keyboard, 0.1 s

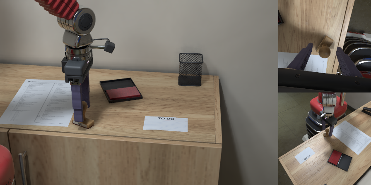R -160 658 1147, 0 100 0, -13 0 -99, 70. Camera 706, 0 46 89, 100 0 0

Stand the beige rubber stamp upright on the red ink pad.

-
